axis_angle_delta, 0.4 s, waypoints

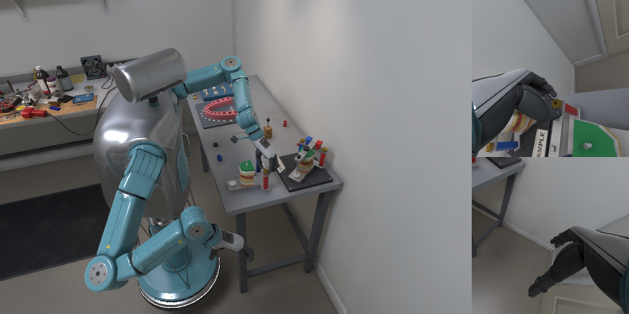R 318 -395 112, -9 0 -100, 100 0 -9, 96, tips 15 -12 123, 21 106 124, 4 106 125. L 477 -11 129, 0 1 -100, -75 66 1, 27, tips 15 -26 125, 24 -67 126, 7 -68 125. Base. Camera 343 -911 963, 1 76 -65, 100 -5 -4

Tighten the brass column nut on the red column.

right position: 0.0 0.0 0.0
left position: 0.0 -0.1 0.0; rotation: 0.00 0.00 1.00 47.4; thumb: 0.0 0.0 0.0; index: 0.0 0.0 0.0
base: 0.0 0.0 0.0
